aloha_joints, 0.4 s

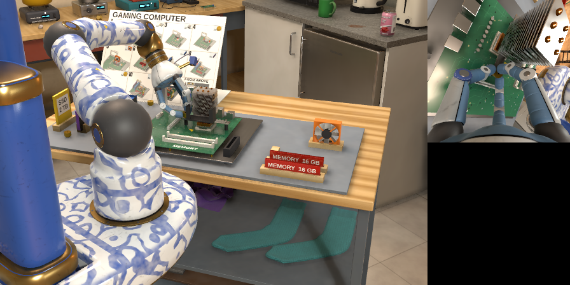R joints -79 72 -72 74 29 87 169, 469 246 74, 1 -62 -79, -90 -34 26, 11, tips 0 -15 145, 10 -1 144, -13 9 145. Torso joints 568. Base. Camera -520 -762 638, 67 61 -43, 67 -74 -2
[-1.372, 1.253, -1.251, 1.285, 0.512, 1.515, 2.957, 0.08, 0.000, -0.015, 0.145, 0.010, -0.001, 0.144, -0.013, 0.009, 0.145, 0.568, 0.000, 0.000, 0.000]

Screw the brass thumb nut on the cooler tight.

[-1.364, 1.246, -1.248, 1.277, 0.513, 1.530, 2.956, 0.12, 0.000, -0.018, 0.145, 0.012, 0.001, 0.145, -0.015, 0.010, 0.145, 0.568, 0.000, 0.000, 0.000]
